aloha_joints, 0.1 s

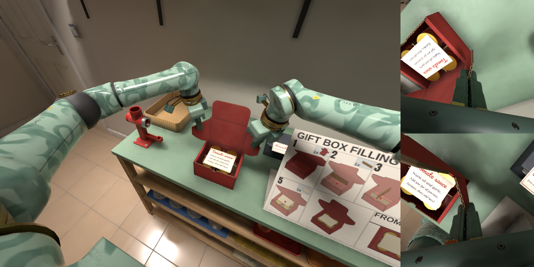R joints 97 7 -98 69 -114 83 -10, 568 23 179, 14 17 -98, 75 -66 0, 2. L joints 82 43 -73 85 111 -101 21, 572 241 181, 14 -15 -98, 77 64 1, 2. Torso joints 338. Base. Head 25 43. Camera 142 36 580, 67 31 -68, 43 -90 0
[1.429, 0.755, -1.273, 1.489, 1.944, -1.760, 0.364, 0.02, 1.699, 0.120, -1.710, 1.203, -1.983, 1.454, -0.180, 0.02, 0.338, 0.000, 0.000, 0.000, 0.440, 0.744]

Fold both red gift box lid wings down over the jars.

[1.442, 0.764, -1.306, 1.544, 1.918, -1.745, 0.577, 0.00, 1.706, 0.101, -1.712, 1.224, -2.022, 1.477, 0.025, 0.00, 0.338, 0.000, 0.000, 0.000, 0.439, 0.744]
